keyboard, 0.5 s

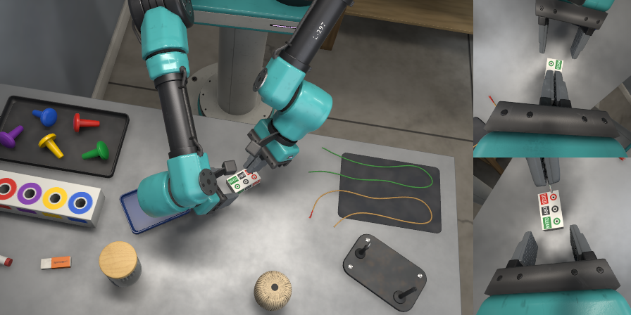R 21 1027 433, 60 70 39, 54 1 -84, 58. L 89 975 465, -49 82 -31, -54 0 84, 1. Camera 1071, 5 90 44, 100 -5 0

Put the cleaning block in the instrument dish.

R> d6 f6 w5 L> d9 r2 w6 x1
